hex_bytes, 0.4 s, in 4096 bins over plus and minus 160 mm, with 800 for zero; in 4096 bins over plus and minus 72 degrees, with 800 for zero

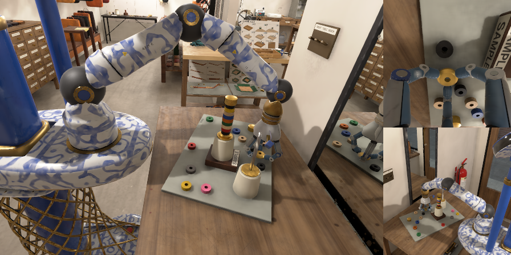R 275 496 604, 0 100 1, -72 -1 69, 33, tips 0 -25 132, 23 12 132, -20 12 132. Base. Camera 1382, 3 54 84, 100 -6 0

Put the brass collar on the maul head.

803803796800800800DE9800800800800800800800800800800800800
